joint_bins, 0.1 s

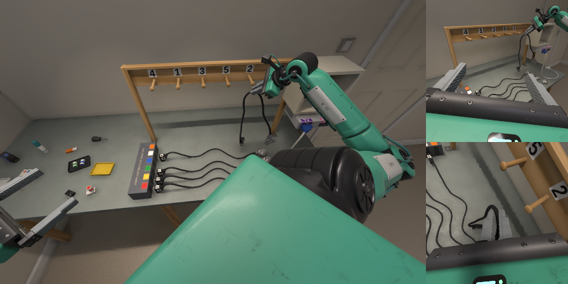R joints -44 53 69 124 -106 73 -36, 396 -623 438, 71 -7 -70, 38 -80 47, 8. L joints 15 18 -6 130 86 -69 139, 471 70 470, 24 -97 -7, -96 -22 -16, 110. Torso joints 775. Camera 106 -59 803, 45 -48 -75, -73 -68 0

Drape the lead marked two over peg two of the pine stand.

126 130 134 127 131 130 125 0 128 128 128 128 128 128 128 255 128
